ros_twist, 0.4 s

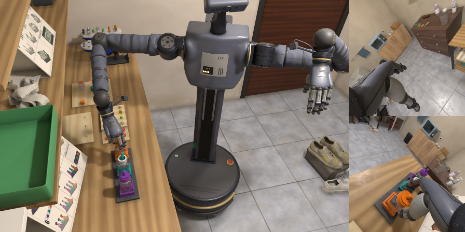R 426 -404 122, 0 -1 -100, 77 64 -1, 54, tips 15 12 124, 24 82 126, 6 82 125, -10 41 64, -22 40 58. L 421 354 471, 0 0 -100, -100 0 0, 96, tips 15 12 123, 21 -106 124, 4 -106 125, -13 -107 122, -28 -104 102. Base. Camera 1352 -10 1184, -73 -10 -68, -15 99 1

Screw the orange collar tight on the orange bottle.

right_twist: {linear: {x: 0.000, y: 0.002, z: 0.000}, angular: {x: 0.01, y: 0.01, z: 1.59}}
right_gripper: {position: 0.054}
right_thumb: {thumb_x: 0.000, thumb_y: 0.000, thumb_z: 0.000}
right_index: {index_x: 0.000, index_y: 0.000, index_z: 0.000}
right_middle: {middle_x: 0.000, middle_y: 0.000, middle_z: 0.000}
right_ring: {ring_x: 0.000, ring_y: -0.003, ring_z: 0.005}
right_little: {little_x: 0.002, little_y: 0.000, little_z: 0.003}
left_twist: {linear: {x: 0.000, y: 0.000, z: 0.000}, angular: {x: 0.00, y: 0.00, z: 0.00}}
left_gripper: {position: 0.096}
left_thumb: {thumb_x: 0.000, thumb_y: 0.000, thumb_z: 0.000}
left_index: {index_x: 0.000, index_y: 0.000, index_z: 0.000}
left_middle: {middle_x: 0.000, middle_y: 0.000, middle_z: 0.000}
left_ring: {ring_x: 0.000, ring_y: 0.000, ring_z: 0.000}
left_little: {little_x: 0.000, little_y: 0.000, little_z: 0.000}
cmd_vel: {linear: {x: 0.000, y: 0.000}, angular: {z: 0.000}}
